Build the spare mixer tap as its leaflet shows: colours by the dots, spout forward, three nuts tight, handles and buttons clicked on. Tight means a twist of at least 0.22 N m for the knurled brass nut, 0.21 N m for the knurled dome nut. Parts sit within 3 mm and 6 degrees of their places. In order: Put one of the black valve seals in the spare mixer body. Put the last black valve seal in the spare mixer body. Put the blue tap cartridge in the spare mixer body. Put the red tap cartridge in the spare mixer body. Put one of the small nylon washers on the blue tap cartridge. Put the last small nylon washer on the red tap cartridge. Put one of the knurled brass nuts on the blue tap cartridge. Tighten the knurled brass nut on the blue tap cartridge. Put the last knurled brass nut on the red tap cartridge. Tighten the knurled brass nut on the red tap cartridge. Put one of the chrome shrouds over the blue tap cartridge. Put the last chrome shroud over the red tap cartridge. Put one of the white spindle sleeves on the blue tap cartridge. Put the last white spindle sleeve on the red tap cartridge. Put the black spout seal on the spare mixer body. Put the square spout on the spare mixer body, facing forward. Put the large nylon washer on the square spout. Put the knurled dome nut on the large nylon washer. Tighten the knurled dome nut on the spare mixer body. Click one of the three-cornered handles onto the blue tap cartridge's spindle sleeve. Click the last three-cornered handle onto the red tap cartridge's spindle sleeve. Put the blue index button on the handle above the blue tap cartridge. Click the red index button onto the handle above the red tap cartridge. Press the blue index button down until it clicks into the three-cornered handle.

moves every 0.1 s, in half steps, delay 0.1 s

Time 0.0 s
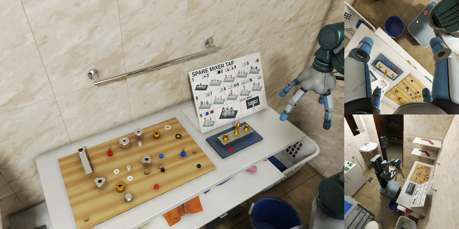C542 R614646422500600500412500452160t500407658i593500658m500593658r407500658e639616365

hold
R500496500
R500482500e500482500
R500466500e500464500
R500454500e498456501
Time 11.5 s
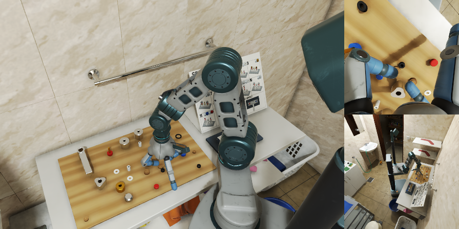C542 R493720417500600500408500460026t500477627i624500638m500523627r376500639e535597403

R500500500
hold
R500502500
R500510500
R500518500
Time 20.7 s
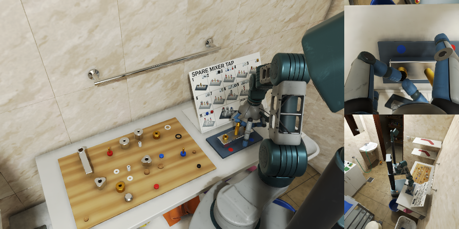C542 R590719471500600500404500527008t500487627i602500654m500514627r398500653e588605417

hold
Rm500497498
hold
R499502498
Rm500498499
Rt500501500m500499500
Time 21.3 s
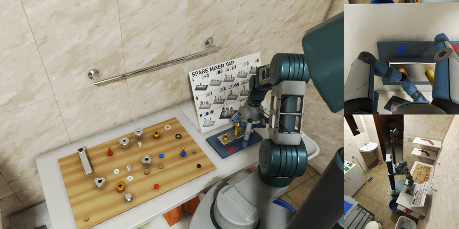C542 R590720471500600500404500527008t500487627i602500654m500514627r398500653e588606418

Rt500499500m500501500
Rt500496500m500504500
Rt500494500m500506500
R500502500t500490501i510500493m500510501r490500494
Rt500490501i514500491m500509501r487500492
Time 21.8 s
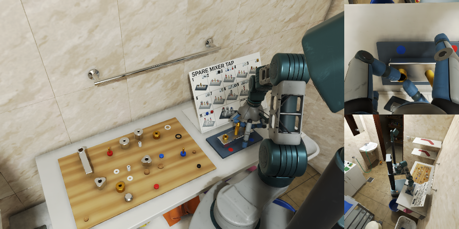C542 R590720471500600500404500527016t500483626i603500654m500518626r398500653e588606418

Rt500495501i514500490m500504501r483500489
R500498500t500500501i512500491r487500491
R500492500t500502500i509500493m500499500r491500493
R500484500i506500495
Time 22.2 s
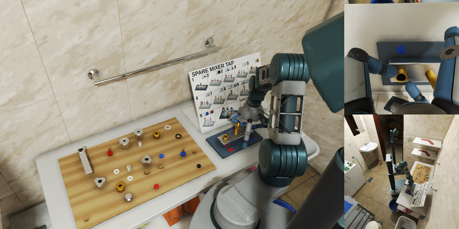C542 R590720471500600500404500527029t500476628i619500642m500524627r380500641e588606418

R500478500i503500497r497500498
R500474500
R500472500
R500474500
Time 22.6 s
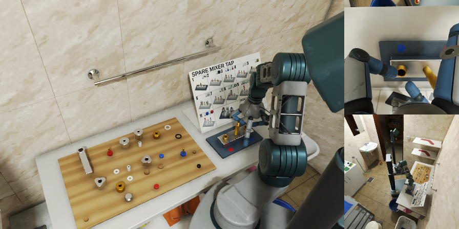C542 R590716471500600500404500527027t500477627i624500638m500523627r377500639e587604416

hold
R500496500
hold
hold
R497482500
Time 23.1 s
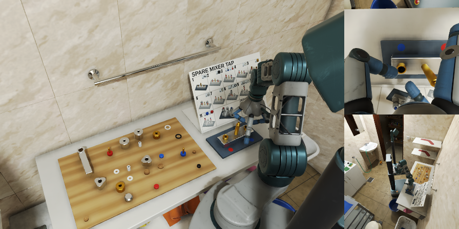C542 R590713471500600500404500527027t500477627i624500638m500523627r376500639e587603414

R492462496
R481450484
R466450470
R445464456
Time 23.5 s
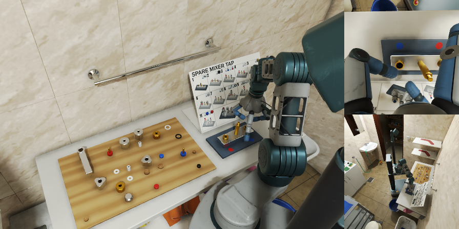C542 R588706469500600500404500527027t500477627i624500638m500523627r376500639e586600410

R430484445
R422502438e485488456
R421514436
R423522432
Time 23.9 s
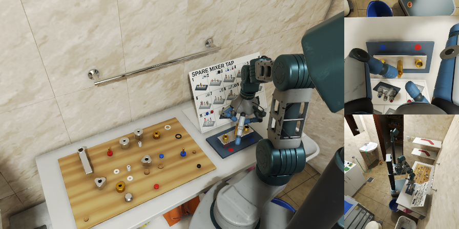C542 R574702459500600501404500527027t500477627i624500638m500523627r376500639e582596399

R421524436
R421524436
R423524435
R423524435e488504494
